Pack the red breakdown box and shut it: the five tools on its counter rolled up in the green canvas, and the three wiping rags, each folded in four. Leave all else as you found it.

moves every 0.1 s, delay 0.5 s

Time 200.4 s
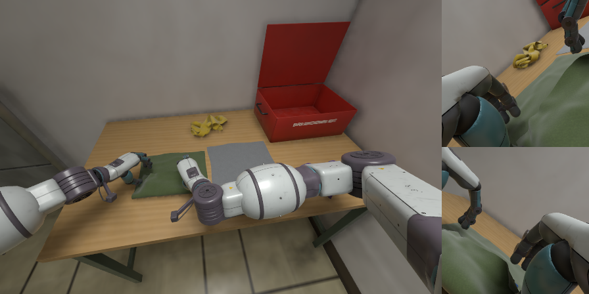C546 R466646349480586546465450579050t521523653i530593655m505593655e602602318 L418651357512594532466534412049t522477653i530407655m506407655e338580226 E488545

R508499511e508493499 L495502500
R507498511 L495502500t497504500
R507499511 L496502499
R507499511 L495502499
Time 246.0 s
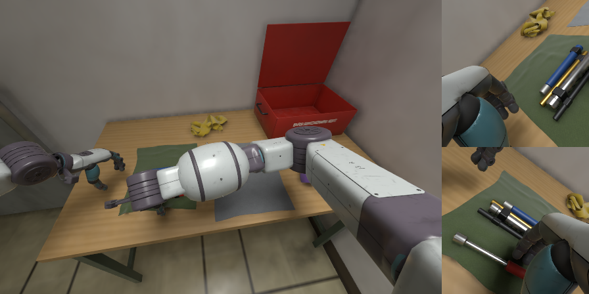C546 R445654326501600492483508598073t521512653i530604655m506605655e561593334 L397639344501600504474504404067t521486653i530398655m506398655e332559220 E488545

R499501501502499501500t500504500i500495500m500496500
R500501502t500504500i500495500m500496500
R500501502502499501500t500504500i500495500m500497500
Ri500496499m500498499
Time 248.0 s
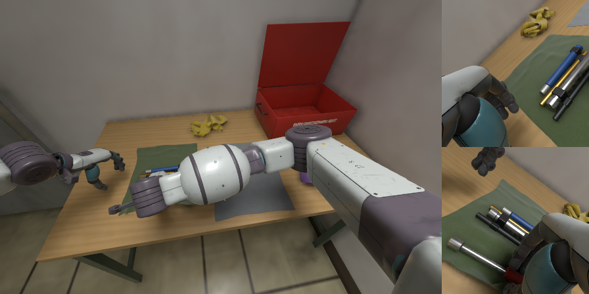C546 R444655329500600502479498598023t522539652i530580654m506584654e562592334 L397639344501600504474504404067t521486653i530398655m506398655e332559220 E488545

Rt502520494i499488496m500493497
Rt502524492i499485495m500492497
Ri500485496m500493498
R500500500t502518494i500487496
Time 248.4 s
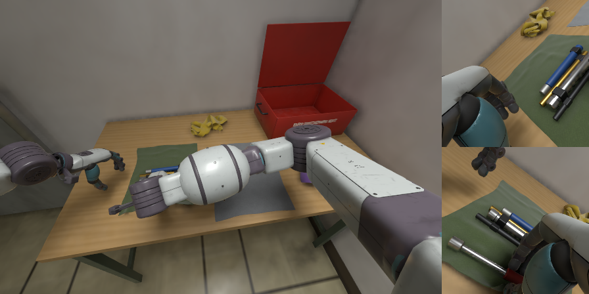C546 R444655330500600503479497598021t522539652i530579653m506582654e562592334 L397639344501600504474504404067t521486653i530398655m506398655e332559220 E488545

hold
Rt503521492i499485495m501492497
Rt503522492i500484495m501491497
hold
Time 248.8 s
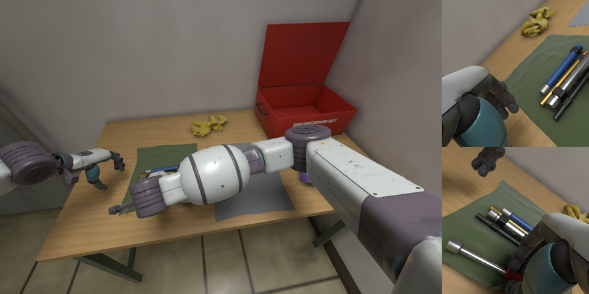C546 R444655330500600503479497598014t522544651i529577653m506579653e562592334 L397639344501600504474504404067t521486653i530398655m506398655e332559220 E488545

Rm500491497
Rt503523491i499484494m500491497
Rt503524491
hold
hold
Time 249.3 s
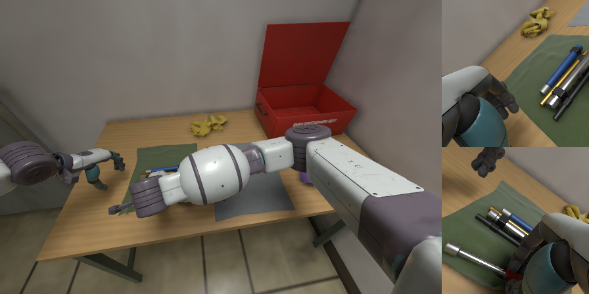C546 R444655330500600503479497598012t522544651i530576654m506578653e561592334 L397639344501600504474504404067t521486653i530398655m506398655e332559220 E488545

R500498500i499483494m500490497
R500494500
R500491500
R501494499500500500500t502514495i500489496m500493497
R501498499t501506499i501494498m500496499
R500498500t502504499
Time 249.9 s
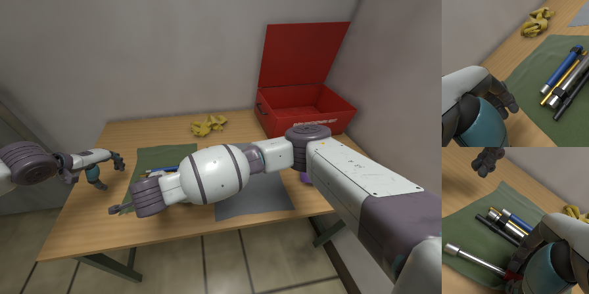C546 R444655330500600503479497598012t521544651i530575654m506578654e561592334 L397639344501600504474504404067t521486653i530398655m506398655e332559220 E488545

Rt502506499i500493498m500499501
Rt500487505i500505502m500504503
Ri500504502
hold
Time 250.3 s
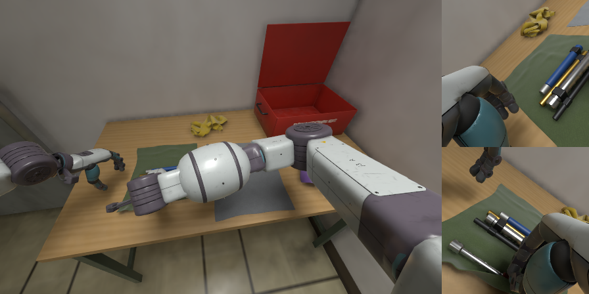C546 R444651330500600503479497598000t522557648i529568652m506569651e562590335 L397639344501600504474504404067t521486653i530398655m506398655e332559220 E488545

hold
hold
R500500500500501500500t500497500i500502500m500502500
Rt500498500i500501500m500501500
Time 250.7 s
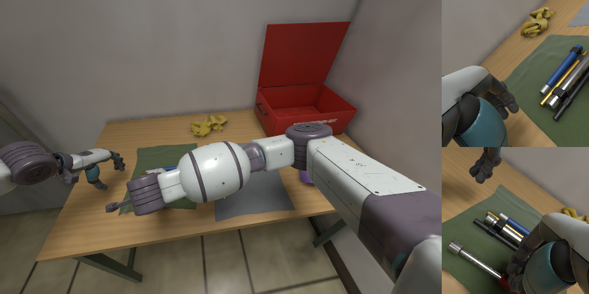C546 R444651330500600503479497598000t522551651i530571653m506571654e562590335 L397639344501600504474504404067t521486653i530398655m506398655e332559220 E488545

R500501499500502500500t500496500i500503500m500504500
R500501499500502500500t500498500i500501500m500501500
R500501499500502500500t500496500i500504500m500504500
R500501499500502500500t500499500i500501500m500501500
R500501499500502500500t500496500i500504500m500504500
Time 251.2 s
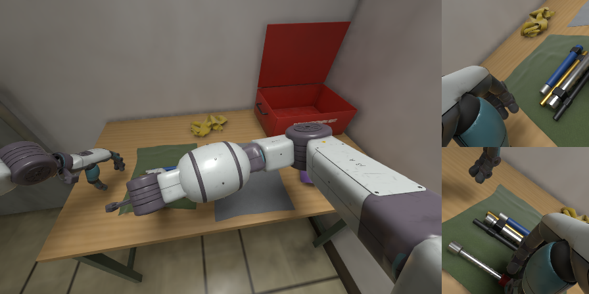C546 R444651330500600503480497598011t521543653i530574655m506574655e561590335 L397639344501600504474504404067t521486653i530398655m506398655e332559220 E488545

Rt500499500i500501500m500501500
R500500499500502500500t500495500i500504500m500504500
R500501499t500495500i500504500m500504500
R500505499
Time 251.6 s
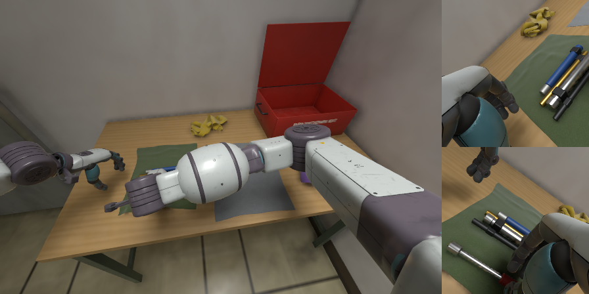C546 R444651330500600503482497598018t521539653i530577655m506577655e561591334 L397639344501600504474504404067t521486653i530398655m506398655e332559220 E488545

R500508500
R500510500
R500508500
R500506500
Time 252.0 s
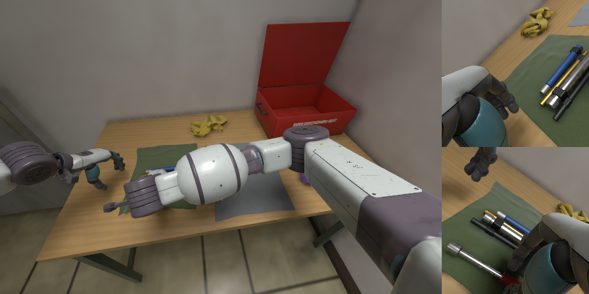C546 R444652329500600503485497599024t521536653i530580655m506580655e560592334 L397639344501600504474504404067t521486653i530398655m506398655e332559220 E488545

R500504500
Rt501503500i500498500m500498500
Rt501504500
Rt501509499i499496499m500497499
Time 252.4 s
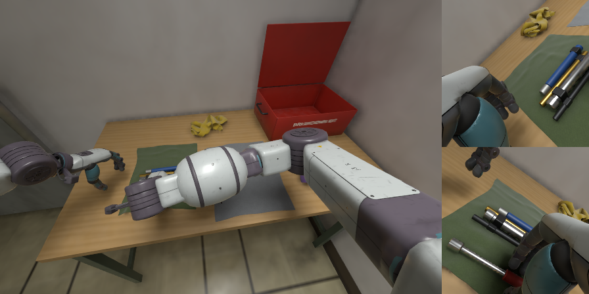C546 R444655329500600503485497599030t521532653i530583655m506583655e560594333 L397639344501600504474504404067t521486653i530398655m506398655e332559220 E488545

Rt502515496i499491497m500495498
Rt503522493i499487496m500493497
Rt502518494i500488497m500494498
hold
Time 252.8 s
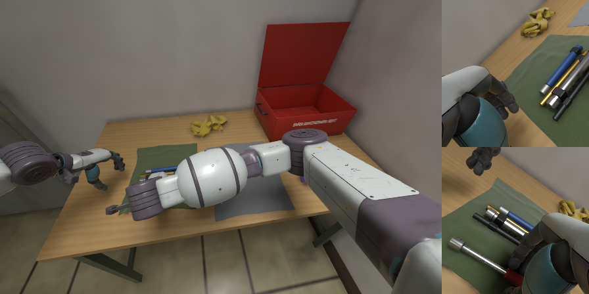C546 R444655329500600503485497599028t521533653i530582655m506582655e560595333 L397639344501600504474504404067t521486653i530398655m506398655e332559220 E488545

Rm500495498
Rt502516495i500489496m500494498
hold
hold
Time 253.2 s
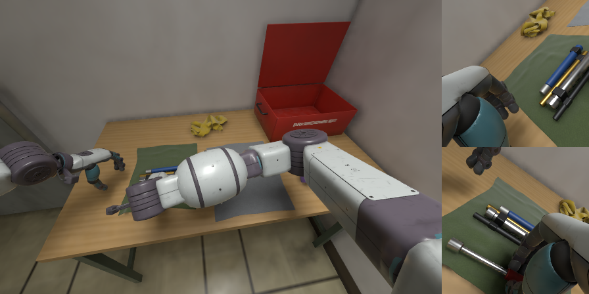C546 R444656329500600503485497599013t522544651i529576653m506578653e560595333 L397639344501600504474504404067t521486653i530398655m506398655e332559220 E488545

Rt502517495i500489497
hold
Rm500494498
Rt502517494i499487496m501493498
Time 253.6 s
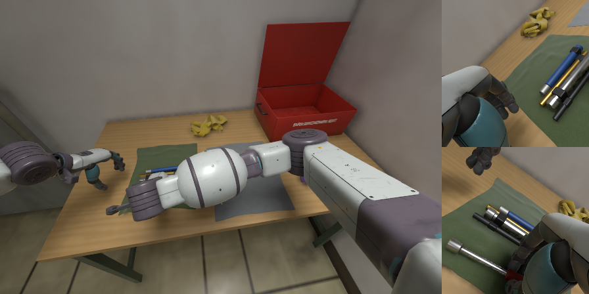C546 R444656329500600503485497599012t522544651i530576653m506577653e560595333 L397639344501600504474504404067t521486653i530398655m506398655e332559220 E488545

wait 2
R500501500
R500499500
R500497500e499496502
R500494500e499494503
R500489501e499493503
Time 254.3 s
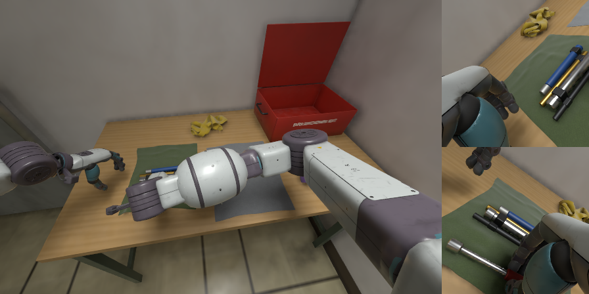C546 R444656329500600503485497599012t522544652i529576654m506577654e560595333 L397639344501600504474504404067t521486653i530398655m506398655e332559220 E488545

R501485503e500492503
R501482506e502490504
R502483510e503490504
R503486519e507489504
R504491527e510489504
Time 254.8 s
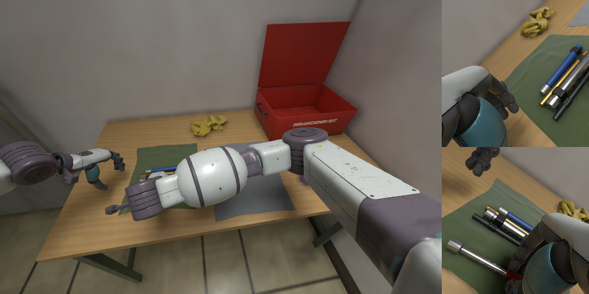C546 R444654329500600503485497599012t522544652i529576654m506577654e560593334 L397639344501600504474504404067t521486653i530398655m506398655e332559220 E488545

R504494533e512489503
R504496534e512491502
R503497534e510491502
R503499532e509492502
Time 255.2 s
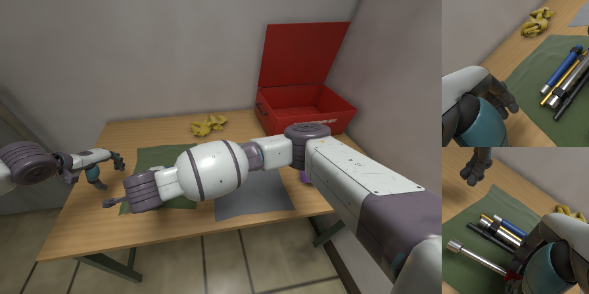C546 R445648331500600503485497599012t522544652i529576654m506577654e561590335 L397639344501600504474504404067t521486653i530398655m506398655e332559220 E488545

R502500527
R501501522
R500503518
R500504517
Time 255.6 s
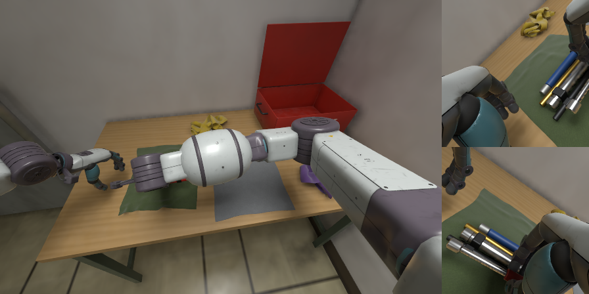C546 R446645343500600503485497599012t522544652i529576654m506577654e565586336 L397639344501600504474504404067t521486653i530398655m506398655e332559220 E488545

R499504514
R499504511
hold
hold
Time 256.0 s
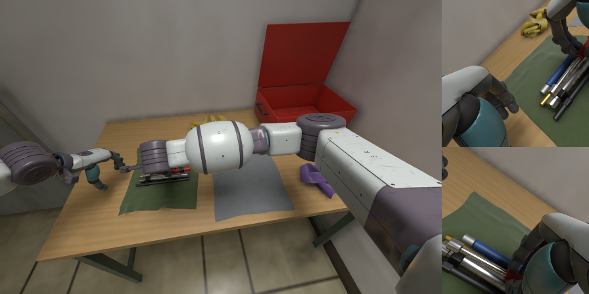C546 R447646354500600503485497599012t522544652i529576654m506577654e567584337 L397639344501600504474504404067t521486653i530398655m506398655e332559220 E488545

hold
hold
hold
hold
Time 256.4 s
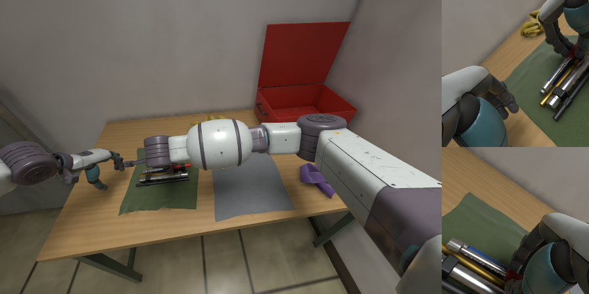C546 R447647360500600503485497599012t522544652i529576654m506577654e567584337 L397639344501600504474504404067t521486653i530398655m506398655e332559220 E488545

R500503500
R500505499e500499501
R500506498
R500504499
hold
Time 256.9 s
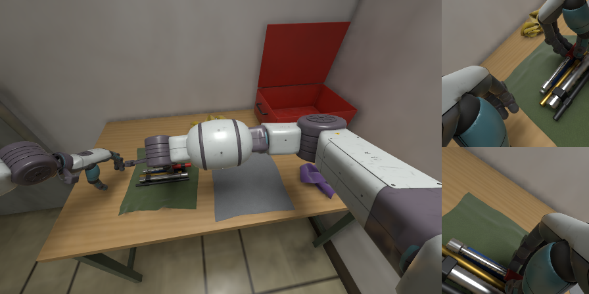C546 R447647361500600503485497599012t522544652i529576654m506577654e567584337 L397639344501600504474504404067t521486653i530398655m506398655e332559220 E488545

R500502500t501514496i500490497m500494498
Rt500505498i500497499m500498499
R500501500t500499500i500501500m500501500
hold
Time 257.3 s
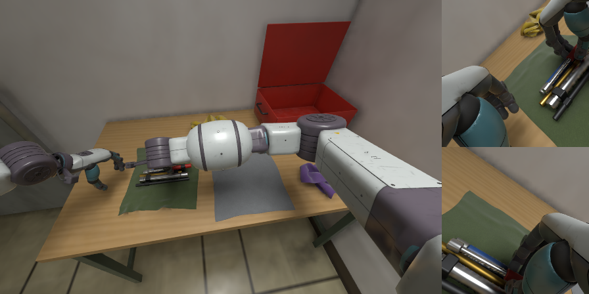C546 R447649360500600503485497599012t522544652i529576654m506577654e567584337 L397638343501600504474504404067t521486653i530398655m506398655e332559220 E488545

Rt500499500m500501500
Ri500500499
Rt500498500i500501500m500501500
Rt500496500i500503500m500503500
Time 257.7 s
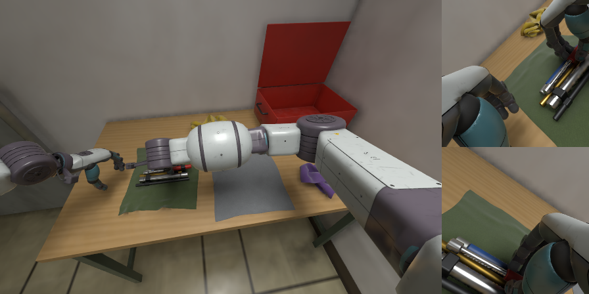C546 R447650360499600503485497599013t522543652i529576654m506577654e567584337 L397638344501600504474504404067t521486653i530398655m506398655e332559220 E488545

Rt500495500i500502500m500502499
Rt500495501m500501500
Rt500495501m500501500
Rt500490502i500503501m500503501
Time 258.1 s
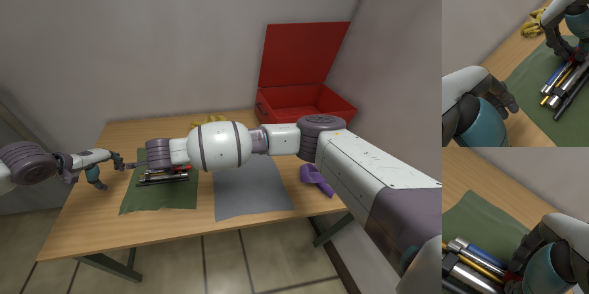C546 R447650360499600503485497599014t522543652i529577653m506579654e567584337 L397638344501600504474504404067t521486653i530398655m506398655e332559220 E488545

R500500500t500489502
R500498500t500486502i500505501m500504500
R500496500i500502500m500501500
R500491500t500489501i500505500m500504500
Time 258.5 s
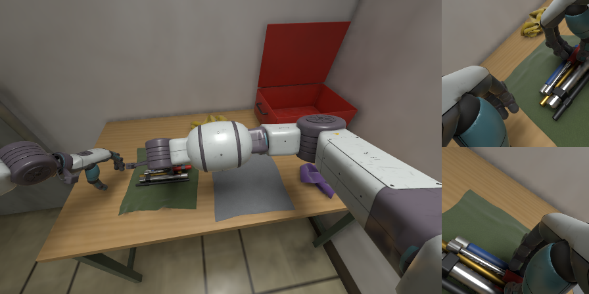C546 R447650360500600503485497599020t522540651i529580654m506581654e567584337 L397638344501600504474504404067t521486653i530398655m506398655e332559220 E488545

R500487500
R500489500t500502500
Rt500506499
hold
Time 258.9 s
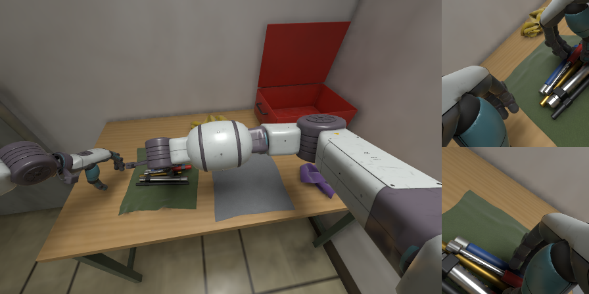C546 R447649360500600503485497599035t522529653i529584655m506585654e567584337 L397638344501600504474504404067t521486653i530398655m506398655e332559220 E488545

hold
hold
R504494495500497500500t500498500i500503500m500502500
R509488489500494500500
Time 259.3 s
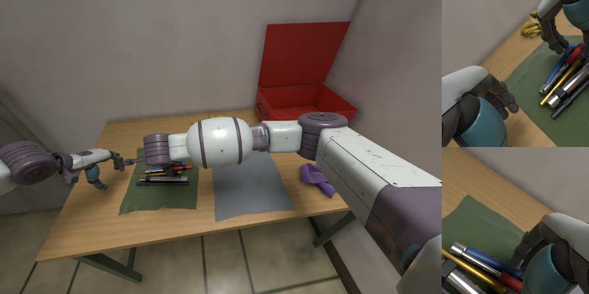C546 R447645360499600503485497599044t522523654i529588655m506588655e567583337 L397638344501600504474504404067t521486653i530398655m506398655e332559220 E488545

R516484482499490500500t500495500i500505500m500506500e524486500
R521485476499488499500t500498500i500501500m500502500
R525490473499487499500t500496500i500504500m500504500
R527497470498487499500t500499500i500501500m500501500
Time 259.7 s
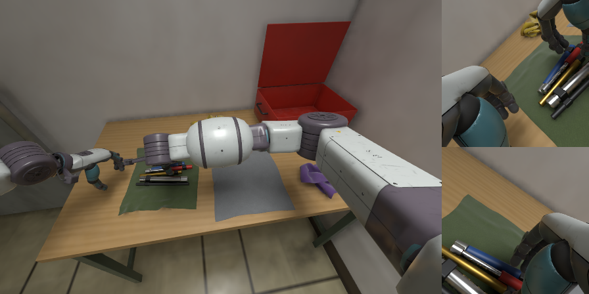C546 R447645360500600503485497599040t522527653i529588655m506588655e568583337 L397638343501600504474504404067t521486653i530398655m506398655e332559220 E488545

R527502470498488500500t500496500i500505500m500504500e536496492
R526502471498489500500t500499500i500501500m500501500e534494492
R522503476498491499500t500496500i500504500m500504500
R517503481498493499500t500494500i500505500m500506500
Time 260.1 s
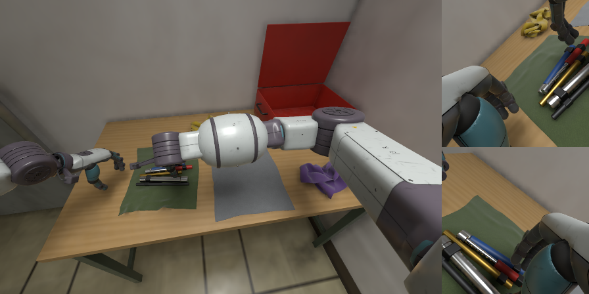C546 R453639353500600503471497596048t522524653i530592655m506593655e576579337 L397639344501600504474504404067t521486653i530398655m506398655e332559220 E488545

R509503489
hold
hold
R500500501500500500500i500501500
